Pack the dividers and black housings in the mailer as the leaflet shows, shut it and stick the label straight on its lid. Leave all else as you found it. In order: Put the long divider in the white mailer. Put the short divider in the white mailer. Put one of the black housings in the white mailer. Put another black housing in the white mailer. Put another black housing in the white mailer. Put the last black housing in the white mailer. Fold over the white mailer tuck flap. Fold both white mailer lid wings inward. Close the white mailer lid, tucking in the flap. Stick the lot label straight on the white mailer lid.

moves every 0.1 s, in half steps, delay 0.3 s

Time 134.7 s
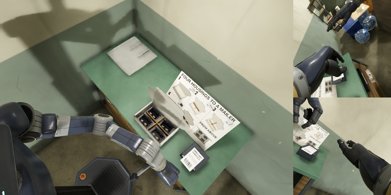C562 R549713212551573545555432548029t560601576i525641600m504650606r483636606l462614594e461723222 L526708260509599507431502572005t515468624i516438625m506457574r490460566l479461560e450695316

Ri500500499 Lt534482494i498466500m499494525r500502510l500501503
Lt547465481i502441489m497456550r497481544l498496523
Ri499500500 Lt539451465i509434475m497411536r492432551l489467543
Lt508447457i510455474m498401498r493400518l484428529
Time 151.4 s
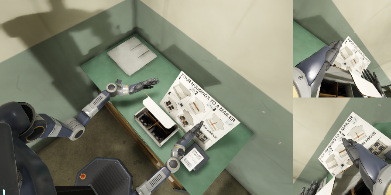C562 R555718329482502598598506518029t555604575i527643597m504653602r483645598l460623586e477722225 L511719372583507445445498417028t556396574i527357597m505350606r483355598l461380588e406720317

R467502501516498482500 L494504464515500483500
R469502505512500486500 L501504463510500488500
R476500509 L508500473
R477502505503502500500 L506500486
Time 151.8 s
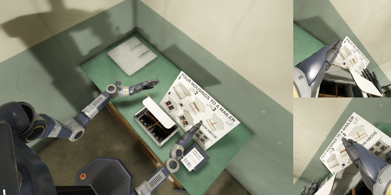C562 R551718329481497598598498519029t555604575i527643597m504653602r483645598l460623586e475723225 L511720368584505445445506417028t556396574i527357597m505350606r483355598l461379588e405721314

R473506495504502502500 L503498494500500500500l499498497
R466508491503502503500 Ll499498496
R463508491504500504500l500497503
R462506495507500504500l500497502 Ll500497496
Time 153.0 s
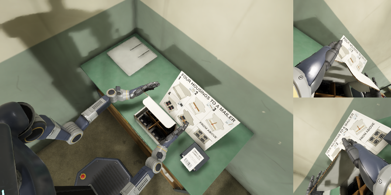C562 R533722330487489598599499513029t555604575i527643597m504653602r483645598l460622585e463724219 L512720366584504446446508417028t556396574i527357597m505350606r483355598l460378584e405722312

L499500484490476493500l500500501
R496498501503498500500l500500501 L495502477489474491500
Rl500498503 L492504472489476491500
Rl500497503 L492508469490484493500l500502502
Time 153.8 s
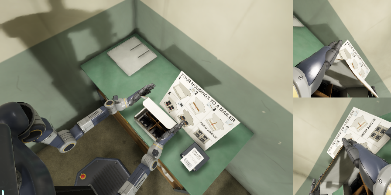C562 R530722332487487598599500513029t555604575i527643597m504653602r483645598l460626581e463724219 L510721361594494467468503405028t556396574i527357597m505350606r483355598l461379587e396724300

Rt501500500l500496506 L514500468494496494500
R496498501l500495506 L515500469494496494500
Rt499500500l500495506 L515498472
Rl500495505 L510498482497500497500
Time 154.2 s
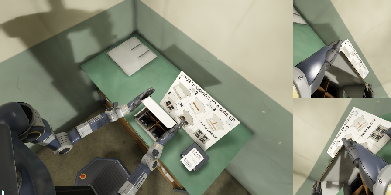C562 R530722332487487598599500513030t556604575i527643597m504653602r483645598l460625582e463724219 L512721354596489472472501404028t556396574i527357597m504350606r483355598l460377585e393724298

Rl500496504 Ll500500501
Lm500497495
Lm500497495l499502502
Rl500496504 Lm500497495l500505506
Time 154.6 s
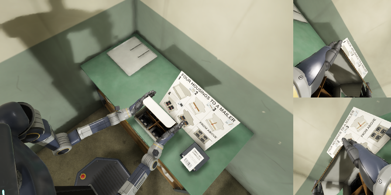C562 R530722332487487598599500513030t555604574i527643597m504653602r483645598l460623585e463724219 L513721351596487475474500403028t556396574i527357597m505349606r483355598l460374581e393724298

R497496500 L502498496m500497494
R513494493 L494496511499500499500l500505506
R529492484l500496504 L487494527m500499498l499504505
R539492477501496501500l500497503 L481492538499500499500l499503504
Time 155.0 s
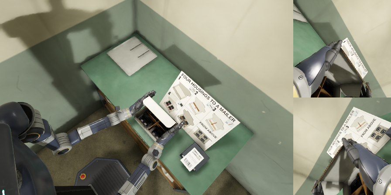C562 R531722332487487598599500513030t555604574i527643597m504653602r483645598l460622585e463724219 L513721351596487475474500403029t556396574i527357597m505347603r483355598l460375582e393724298

R539492477 L479494539497500500500m500501502
R523490481496494507500 L481492524494502506500l500502502
R506488483490492512500l500504496 L483486508488506511500l501500499
R500488483485492514500 L483484502485508514500l501498497
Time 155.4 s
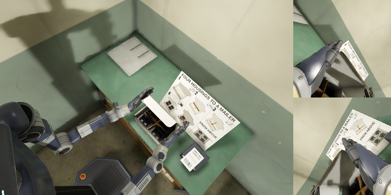C562 R538720328485486598599501515030t555604574i527643597m504653602r483645598l460618590e464724220 L510720359596487475475499403030t556396574i527357597m505346601r483355598l459379588e394724299

R500486483484494515500l500504496 L484486501485506517500
R499486484485494517500 L486488500487506518500l500498498
R498486486483492517500 L484486501487508518500
R495486486480492519500 L484486498484508521500
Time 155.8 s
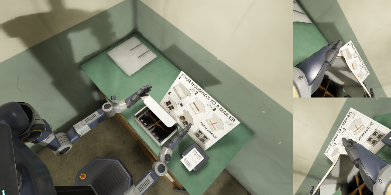C562 R539718325481494598597513520030t555604574i527643597m504653602r483645598l460622586e464724219 L507718360596494471471487405029t556396574i527357597m505347602r483355598l460378586e392724298

R493486487480492519500 L486484494482508522500
R484490498486494511500 L498490483488504517500
R474498513 L511498473
R466502519499500501500 L515502466
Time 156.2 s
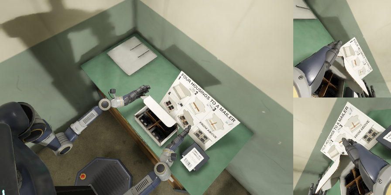C562 R538715322475505597593529523030t555604574i527643597m504653602r483645598l460623585e465724220 L504715359594505465468471410029t556396574i527357597m505347602r483355598l460377585e393724298

R467504515 L512504464
R470502515 L512504466
R473500515 L514502471
R475500518 L515500475
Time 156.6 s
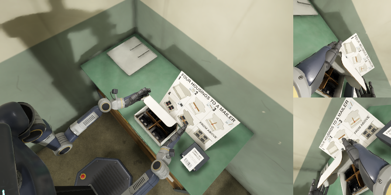C562 R532716325474507596592532522030t555604574i527643597m504653602r483645598l460623585e463724219 L506716353593508465469469410029t556396574i527357597m505347602r483355598l460377585e392724298

R478502515l501498502 L513500476499502499500l500502502
R480510505501498499500r500501499 L505510479r500499499l500502503
R479520495501496499500r499499501l500498503 L493520479501504499500r499501501
R478524488500492497500r499497503 L488524478503508500500l499503503
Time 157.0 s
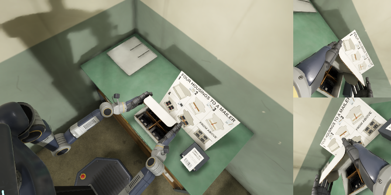C562 R527716328475508596592531522030t555604574i527643597m504653602r483646596l460624583e462724218 L509716348594508465469469410029t556396574i527357597m505347602r483353595l460376583e391724297

R481524485499488496500l499497503 L484522480504512502500r498503503l499503503
R482522484497486497500r498497504l499499501 L482522481504514502500r498504504
R481522483496486496500r497496504l499499501 L483522483506514503500r498505506
R482520484493484493500r497495505l499498502 L482522484507516507500r498505505
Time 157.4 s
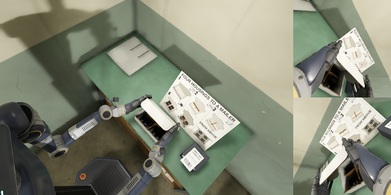C562 R524721326471510595593528525030t555604574i527643597m504653602r484647594l461623585e459723216 L506721345592510462466472410029t556396574i527357597m505347602r483351593l460377585e388723294

R482522484490482490500r497495505 L482522484508518509500r497505505
R483522483490482490500r497496505 L482522484511520509500r497505506l500502502
R483522483490482490500r497496505 L482522484511520509500r497508510
R485524484488484487500l501499501 L482524484512516510500
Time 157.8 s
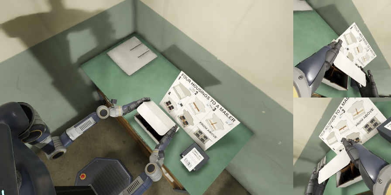C562 R521725322463518591592523533030t555604574i527643597m504653602r483647595l459622586e457723215 L502725342587518455459477412029t556396574i527357597m505347602r483353593l460377585e386723293

R485526484486486485500r498494507l501501499 L485526484517514512500r498507508
R485526487486488485500 L486528483517514512500r497507507l500499499
R486526488488488484500m500501500r499494507 L488526484517512512500l500498498
R485528490486492483500 L489528486518508513500
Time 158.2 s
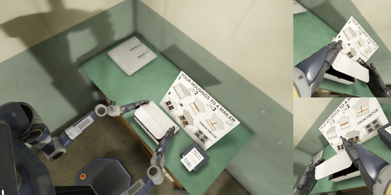C562 R518731318456530585590516541030t555604574i527643597m504653602r481646596l460621587e456723215 L498731340580531449451484414029t556396574i527357597m505347602r482354597l460379587e386723292

R486528491486496483500m500500501 L492528486518506513500r500505506
R485528493486496483500m500499501r500496504e484496498 L492528486519504512500
R486530494486498483500m499500500r501496503 L492530486519502512500r501504504
R487532495486500483500m499498502 L495532489518500510500m499500501r501504504
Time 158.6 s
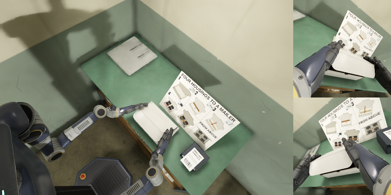C562 R516737315458545579590508543031t555604574i527643597m505655600r480643599l460622586e454723214 L495737338574545450448492415029t556396574i527357597m505347601r480357599l460377585e384723290

R489530497488500481500m499498502r502499500 L495530491517500509500m498500501r502503503e495500489
R499514490492500488500m499498502r502499501 L490514501511500506500r502502502
R509498483m499498501r501504496 L483496514m498501501r502501501
R518488478m498500498r500505496 L478486521m498501501r501498498
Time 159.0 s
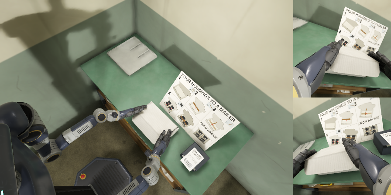C562 R515744314466558574591499542030t555604574i527643597m505654602r482640602l460622586e450722213 L494744336570558458449501414030t556396574i527357597m505345600r481358601l460377585e382722288

R520482475m498502497r500504496 L478482523m500499498r500496496
R520482475m500503495 L480482522m501498498
R519484476 L480482519m501498498r500498498
R512488486 L485488514m500498497r500499499
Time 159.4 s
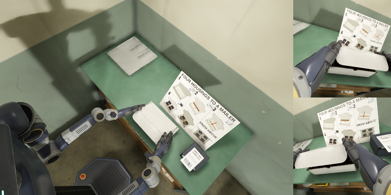C562 R518742310467559573590498543028t555604574i527643597m503650606r482644598l460622586e450722213 L490742340570559459449501414029t556396574i527356596m503348604r482357600l460377585e382722287

Lm500498498
hold
Lm500498498
Lm500498498
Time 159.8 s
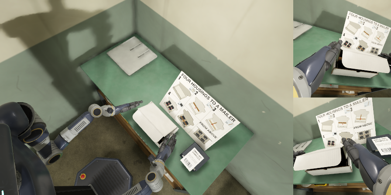C562 R521740307466559573590499543028t555604574i527643597m504650606r483644597l460622586e451722214 L487740343570559459449501414029t556396574i527357596m504347603r482355598l460377585e383722287

hold
hold
L497500500
hold
hold
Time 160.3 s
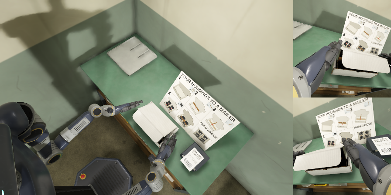C562 R521740307466559573590499543028t555604574i527643597m504651606r483644597l460622586e451722214 L487740343570559459449501414030t556396574i527357596m504346601r482355598l460377585e383722287

hold
R489484494492500494500 L507490507501510507500
R481468488481498485500 L517482517500522514500
R473454487471498481500 L525474529501534518500
R466446485464496476500 L532470536502542523500
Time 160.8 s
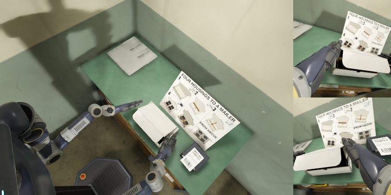C562 R520740307467560573590499543028t555604574i527643597m504651606r483644597l460622586e450722214 L487740343569560458448501415030t556396574i527357596m504346601r482355598l460377585e385723289

R464444485460494478500 L533468535504544524500
R459450486458492479500 L533472529506544524500
R452466493464488476500 L535478519509546524500
R442486500472484474500 L534484509508546523500
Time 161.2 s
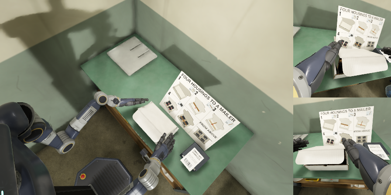C562 R515730303476580555589495546028t555604574i527643597m504651606r483645597l461622586e453723213 L493734350546569443427492432030t556396574i527357597m504346601r482355598l460377585e403722310

R432510510482482467500 L535494500508546523500
R425530516490482460500 L537502490509546521500
R420544523493482457500 L537510478509546519500
R422550525491482459500 L535518473509542519500
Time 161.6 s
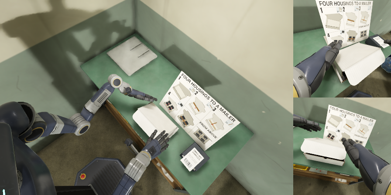C562 R504725302490594533583490555028t555604574i527643597m504651606r483645597l461622586e455723211 L499731354510577437410480461030t556396574i527357597m504346601r482355598l460377585e419712329

R434542521492486466500 L529518475511536514500
R451532516495492474500 L522512482510526510500
R473516509498496486500 L512506489506514506500
R491504503
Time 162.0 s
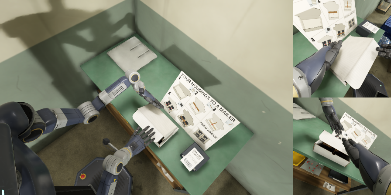C562 R488735307516595526569470566028t555604574i527643597m504651606r483645597l461622586e449720202 L506734350477580445406467491030t556396574i527357597m504346601r482355598l460377585e432701336

hold
hold
hold
hold
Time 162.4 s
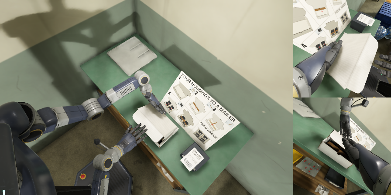C562 R484738309524594525564465569028t555604574i527643597m504651606r483645597l461622586e450720201 L508736348469581450407464499030t556396574i527357597m504346601r482355598l460377585e434699337

R500500497
hold
R500498497
hold
hold
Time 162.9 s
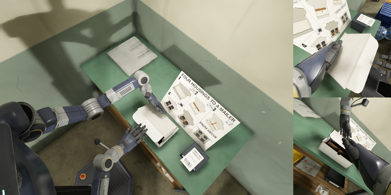C562 R484738308523594525564466569028t555604574i527643597m504651606r483645597l461622586e450720201 L508736348469581450407464498030t556396574i527357597m504346601r482355598l460377585e434699337

hold
R497508500 L494512494502500496500
R497516500 L489524488504500493500
R496518498 L488526487506500494500
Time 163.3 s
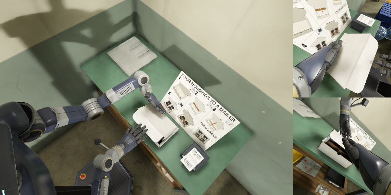C562 R484738308523594525564466568028t555604574i527643597m504651606r483645597l461622586e450720201 L508736348470581450407464498030t556396574i527357597m504346601r482355598l460377585e434699337

R496518498 L488526487506502494500
R497518500 L486528488504502493500
R497518500 L488526490504500493500
R497524500 L492518491504500496500m500501501
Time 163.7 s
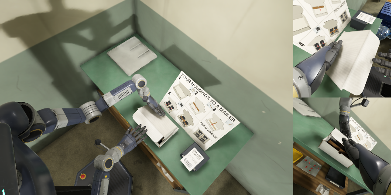C562 R484742308523594525564466569028t555604574i527643597m504651606r483645597l461622586e449720200 L506741346473584453405468498030t556396574i527357597m504346601r482355598l460377585e430704333

R499530499 L494514494
R501532499m500502497 L494514494500502503500m499503503
R501530499m500502497 L494514494500502503500m499502502
R503526503 Lm498503502r499502502
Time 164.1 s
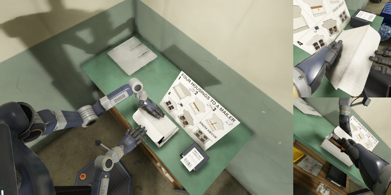C562 R483747309524594525564465569029t555604574i527643597m504651605r483645597l461622586e448719199 L505745345478587456403474496030t556396574i527357597m505345600r483354596l460377585e426708331

R507522504m500503496 L496510493500502506500m498502501
R510520507 L496512493m498503502r499501501
R510520507499502501500m500503495 Lm498502500r499502502
R515520513m500503495 L493512493500502506500m498503502
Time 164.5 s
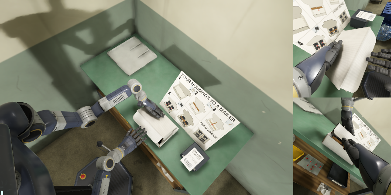C562 R484753309524594526564465568029t555604574i527643597m504652604r483645597l461622586e448719199 L505745345480588457403476496030t556396574i527357597m505345601r483354596l460377585e425709330

R519520515m500503495 Lm497502500r498503502
R514512509m500502495 Lm498502500r498503503
R506504503499500501500m500502495 L496508496m498502501
Rm499502495 Lm498504503r499502502
